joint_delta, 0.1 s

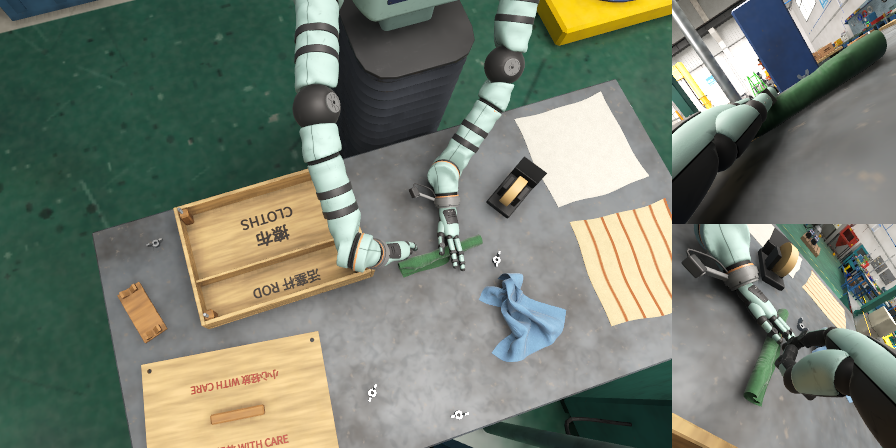R joints 82 39 -119 37 -24 71 59, 587 -235 941, 1 4 -100, 14 99 4, 0, tips 27 65 79, 24 92 102, 4 34 54. L joints 55 -5 -82 32 -20 -45 143, 581 -88 816, 49 -29 -83, -87 -6 -49, 25, tips 47 -87 62, 22 -121 81, 4 -128 86. Torso joints 337. Base. Camera 821 -466 2091, -29 10 -95, 31 95 1

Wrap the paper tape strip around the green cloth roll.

R499497500492499506498500t500500500i500500500m500499500 L504487494469486519517499t500500500i500500500m499503503 B500500500
